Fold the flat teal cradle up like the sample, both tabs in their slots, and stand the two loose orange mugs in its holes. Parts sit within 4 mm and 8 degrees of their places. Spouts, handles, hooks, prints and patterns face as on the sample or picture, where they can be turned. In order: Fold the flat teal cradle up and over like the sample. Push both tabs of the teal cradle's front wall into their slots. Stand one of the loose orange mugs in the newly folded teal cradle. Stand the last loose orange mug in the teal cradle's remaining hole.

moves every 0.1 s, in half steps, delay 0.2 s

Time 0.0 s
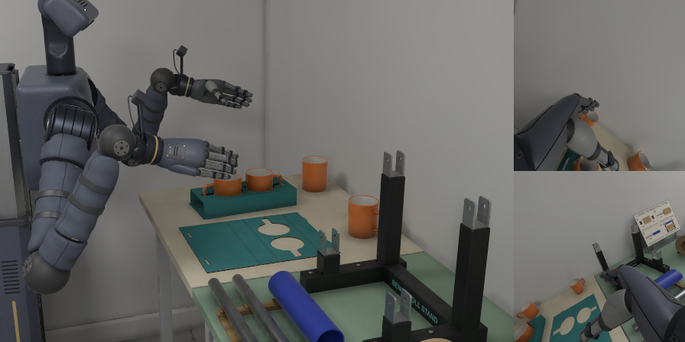C519 R475620625538549578592488463096t515488623i521606624m504606625r487607622l472604602e394669587 L487620766578531445444496417096t515512623i521394624m504394625r487393622l472396602e403671803

hold
R500496500 L500496500
R500486500e500486500 L500486500e500486500
R500472500e498472502 L500472500e498472500
R500460500e500460500 L498460500e498460500
R498452500e503454495 L498452500e506454501
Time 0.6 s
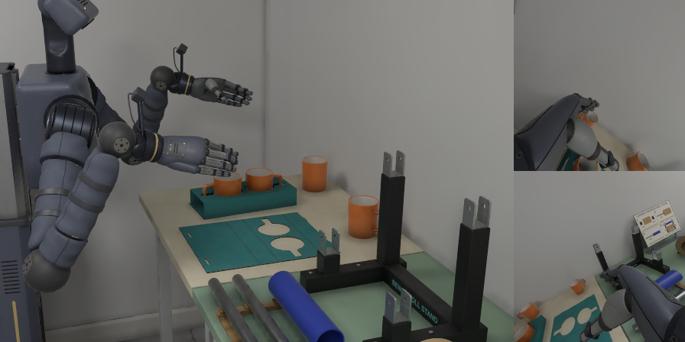C519 R476617625538549578592488463096t515488623i521606624m504606625r487607622l472604602e394666587 L487616766578531445444496417096t515512623i521394624m504394625r487393622l472396602e403668803

R500448500e507452492 L500448500e510452500
R500454500e503456497 L502454500e504456499
R500456500e502456498 L500456500e502458500
R500460500e498460500 L498460500e498460500
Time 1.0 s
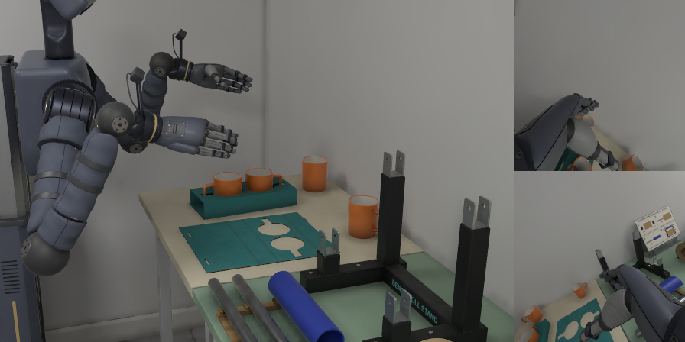C519 R476606625538549578592488463096t515488623i521606624m504606625r487607622l472604602e395656586 L487606766578531445444496417096t515512623i521394624m504394625r487393622l472396602e405658803

R500462500e498462502 L498462500e496460501
R500460500e500460500 L500460500e500460500
R500458500e500460500 L500458500e502460500
R500458500e500460500 L500460500e500460500
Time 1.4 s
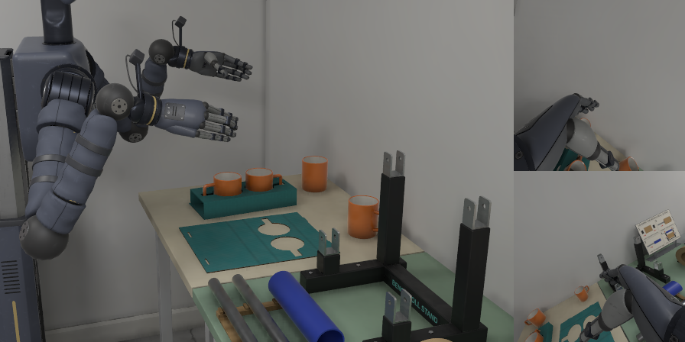C519 R476597625538549578592488463096t515488623i521606624m504606625r487607622l472604602e395647586 L487597766578531445444496417096t515512623i521394624m504394625r487393622l472396602e405649803

R498460500e498462502 L500462500e498460500
R498460500e498460502 L500460500e498460500
R500464500e497462503 L500462500e496460499
R500472500e492468510 L500472500e487466499
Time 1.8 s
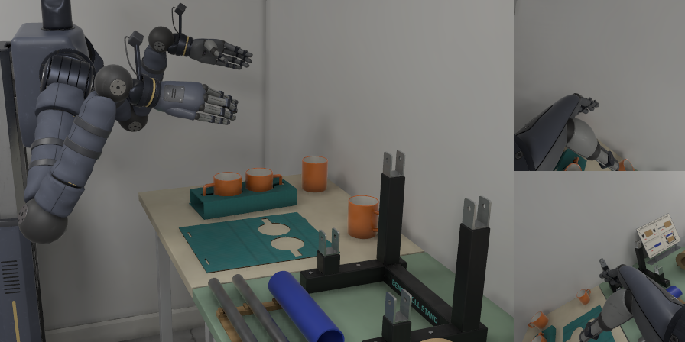C519 R475588625538549578592488463096t515488623i521606624m504606625r487607622l472604602e395638586 L487588766578531445444496417096t515512623i521394624m504394625r487393622l472396602e405640803

R500484500e491482508 L500484500e487480499
hold
hold
hold
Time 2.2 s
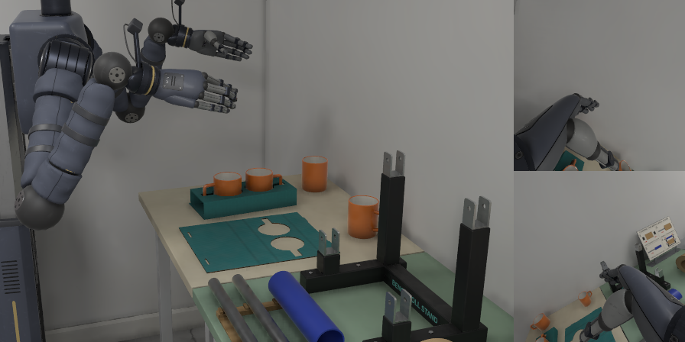C519 R475585625538549578592488463096t515488623i521606624m504606625r487607622l472604602e393634587 L487584766578531445444496417096t515512623i521394624m504394625r487393622l472396602e403636803

hold
hold
B501500496
B506500483
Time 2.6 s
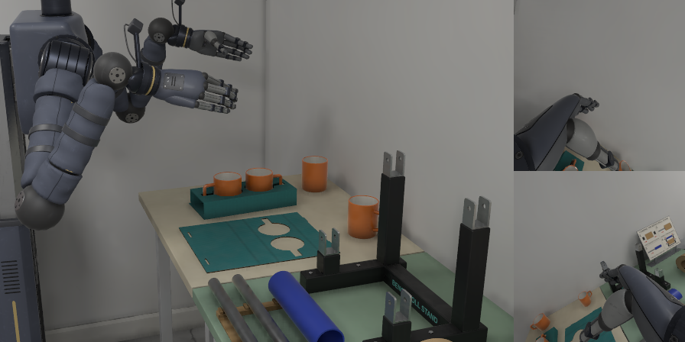C519 R476585625538549578592488463096t515488623i521606624m504606625r487607622l472604602e394634587 L487584766578531445444496417096t515512623i521394624m504394625r487393622l472396602e403636803

B512500464
R503502497 L505502497 B517499448
B520499439
L505500495 B522499436
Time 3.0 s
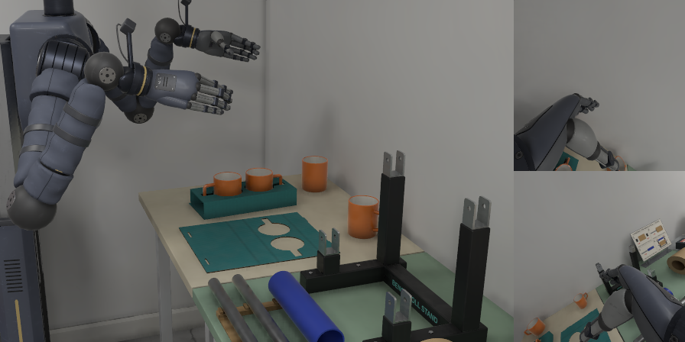C519 R472584616545549574588488454096t515488623i521606624m504606625r487607622l472604602e388634586 L497584755572531438436496423096t515512623i521394624m504394625r487393622l472396602e417636800

B521499439
B517499447
B512499462
L495498503 B506500481
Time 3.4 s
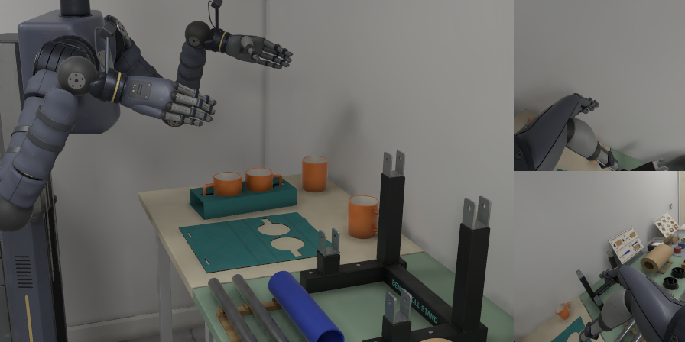C519 R465585599558549565578488439096t515488623i521606624m504606625r487607622l472604602e376634585 L515584731560531426423496436096t515512623i521394624m504394625r487393622l472396602e444636790

L495498505
R499496504
hold
hold
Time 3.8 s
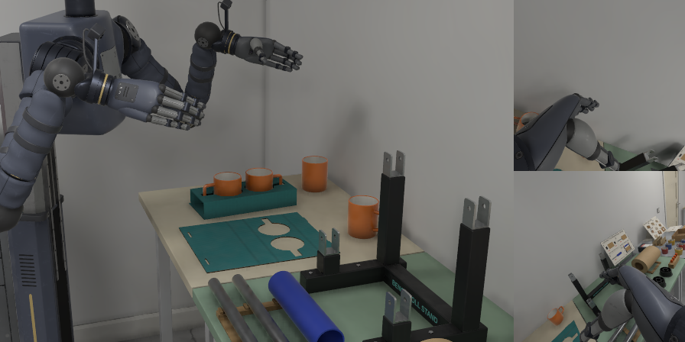C519 R463585596560549563576488436096t515488623i521606624m504606625r487607622l472604602e374634585 L517584727557531424421496439096t515512623i521394624m504394625r487393622l472396602e448636788

hold
hold
hold
hold
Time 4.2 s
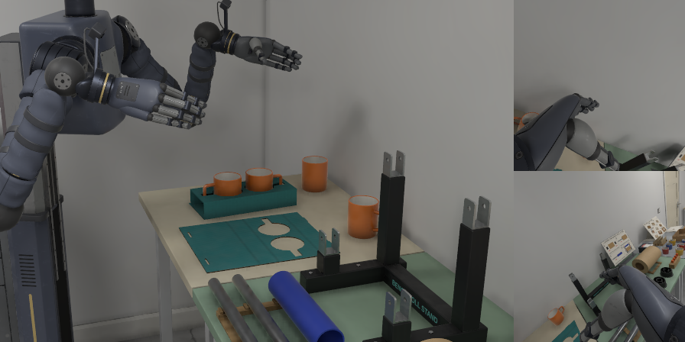C519 R463585596560549563576488436096t515488623i521606624m504606625r487607622l472604602e374634585 L517584727558531424421496439096t515512623i521394624m504394625r487393622l472396602e448636788

hold
hold
Lm500502500
Li498500500m500519499r500511501l500502501
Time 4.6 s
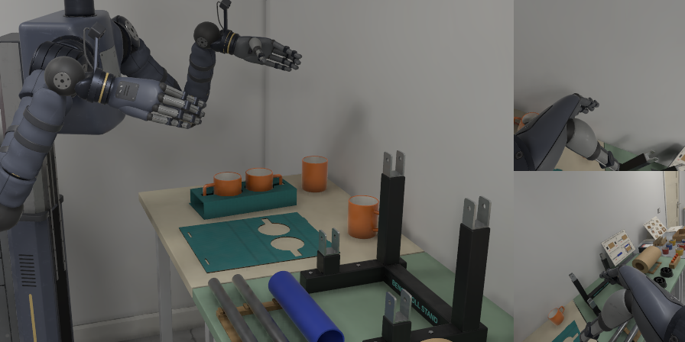C519 R463584596560549563576488436096t515488623i521606624m504606625r487607622l472604602e374634585 L517584727558531424421496439096t515512623i521394624m504394625r487393622l472396602e448636788

Li496500500m500544485r500542494l502524507
Li495500500m502554462r502563467l506554496
Lm502539457r503549448l507560467
Li498500500m502516471l505536455
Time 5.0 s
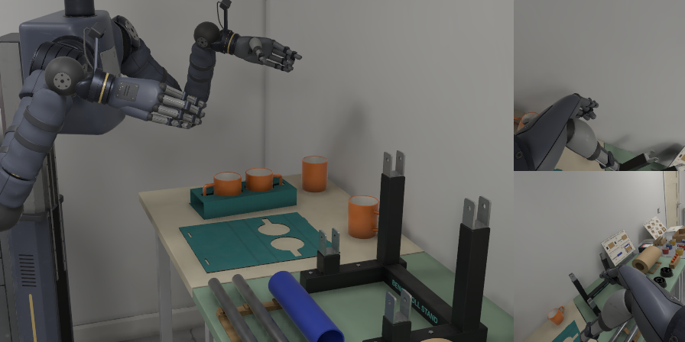C519 R463584596560549563576488436096t515488623i521606624m504606625r487607622l472604602e374634585 L517584727558531424421496439079t515512623i517394624m504441607r488440612l475426609e448636788

Ll501509466
Lm500501494l500499485
Lm500500495r500499495
Ll500499498
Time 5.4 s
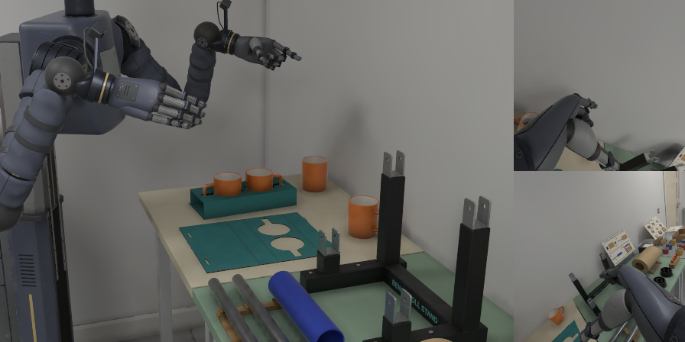C519 R463584596560549563576488436096t515488623i521606624m504606625r487607622l472604602e374634585 L517584727558531424421496439071t515512623i515395624m506457578r490461570l479462562e448636788

Ri501500500r500489501l500498501 Lr500500498
Ri502500500m501500500r500458494l502476507 Lr500500499
Ri502500500m502500500r502437467l506446496
Rm502500500r503452448l507440467
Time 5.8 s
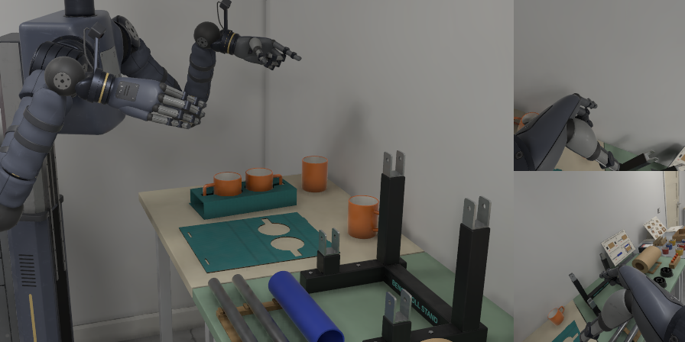C519 R463584596560549563576488436096t515488623i522605624m504606625r487588622l472596606e374634585 L517584727558531424421496439072t515512623i515394624m506457574r490460567l478461560e448636788

Rl505464455
Rr501497481l501491466
Rr500500496l500501485
Rt500501500i500498501m500499500r500501495 Lt500499500i500501500
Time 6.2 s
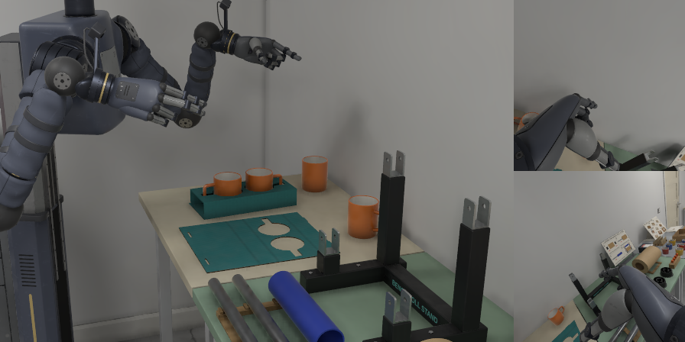C519 R463584596560549563576488436096t515488623i523606624m506606625r490540571l479538565e374634585 L517584727558531424421496439072t515512623i515394624m506457574r490460566l478461560e448636788

R505502503t500509501i500488501m500491500r500501496l500501498 L500506498502502500500t500491502i500509502
R511504506498498500500t500511501i500486501m500488500 L501514496506506499500t500487501i500512501
R523508513494496499500t500514501i501489500m500488500 L502528491511514496500t500486499i500515496
R535512521490494500500t500512500i501490500m500488500 L503540485517520494500t500489494i500512491
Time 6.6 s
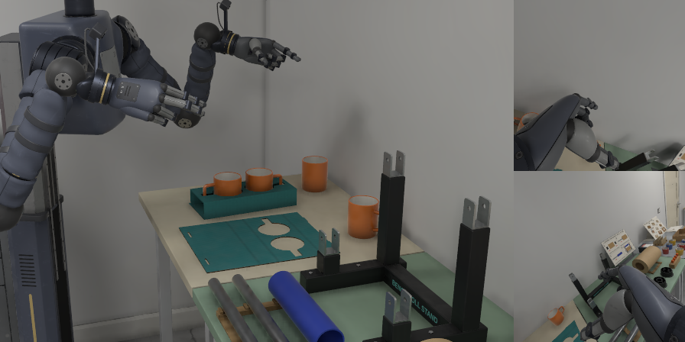C519 R464585597560550563577488437085t515496624i523594626m506598625r490540566l478539560e374633585 L517586726556532424420498440059t515504625i515403625m506457574r490460566l478461560e447636789

R547516527488492501500t500512500i500489500m500488500 L502552481519524494500t500489488i501513483
R558520531486490501500t500513500i500489500m500488500 L504556479521528493500t501489484i501511487
R562522534486490501500t500512500i500489500m500488500 L503558477523528493500t501488488i501510493
R565522535486490501500t500510500i500488500m500488500 L503558477525528493500t501488494i501510499
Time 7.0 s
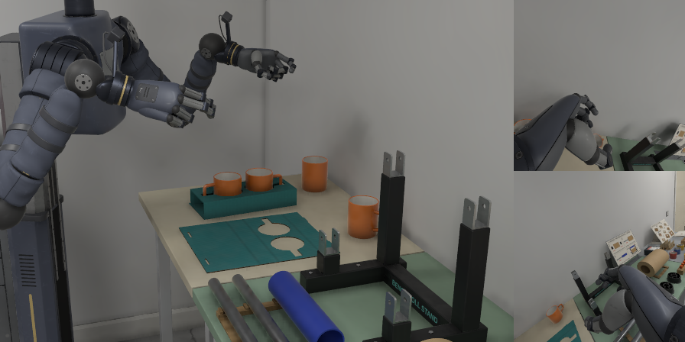C519 R474589602556555562580483443055t515511624i524581626m506583625r490540566l478539560e377630581 L517596722544541420411509456033t516487613i516423609m506457574r490460566l478461560e439637795

R561524538484490499500t500509500i500494500m500489500 L503556477523528491500t500490498i500505500e485480536
R558526541484490499500t500508500i500494500m500495500 L503556477523528493500t500498500i500504500
R552526544482488500500t500503500m500496500 L501556477523528493500t500501500
R547528549480486500500t500499500i500498500m500499500 L501556477523528493500t500501500
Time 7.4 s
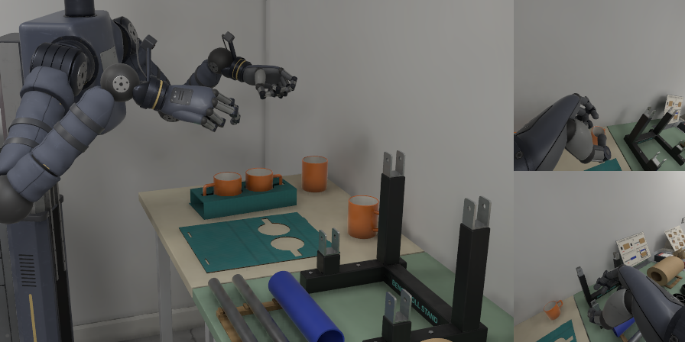C519 R487594610550563559585477452031t515524625i524570626m506569625r490540566l478539560e384623573 L517609717530553421405521478017t517475607i517431608m506457574r490460566l478461560e436633803

R544530552480486500500t500505499i499496499m500495499r500500499l501500499 L503558477523528493500
R540532555480486500500t500502500i500499500m500499500r500499500l501500500 L503556477523528491500t500497499i501504499m500500499r500500499l501500499
R541532557478486501500 L503556477523528491500i500500499m500500501r500499500l501500500
R541532557478486501500 L503556475523528493500t500497499i500502499m500499500l500500499
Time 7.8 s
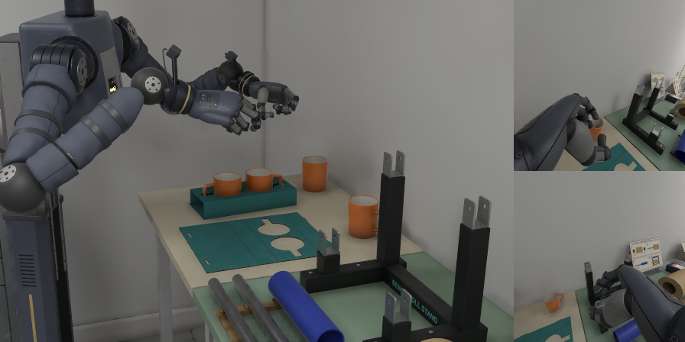C519 R497601621544572554589472466024t515527624i523566625m506566625r490540566l479539559e394615568 L517622712517565426404528503016t517476606i517433608m506457574r490460566l479461560e438628806

R542530554480486500500i500501500 L503558475523526493500t501499500i500498500m500500501r500500501l500501500
R544530554480486500500r500501500 L503558475523526493500
R546530553480486500500 L501556475523528493500t500500501
R550530551480486500500 L501556475525528493500
